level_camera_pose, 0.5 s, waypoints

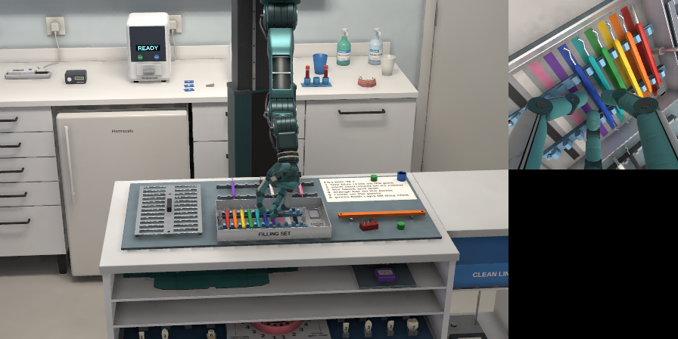R 49 1084 2126, -35 94 -3, -54 -17 83, 21, tips 0 -18 153, 17 10 153, -16 9 152. Base. Camera 1139, 0 41 91, 100 0 0
R512771781465594497446483583021t500500500i500500500m500500500 B500500500

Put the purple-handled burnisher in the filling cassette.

R504764796472596498445486583021i499500500m499500500
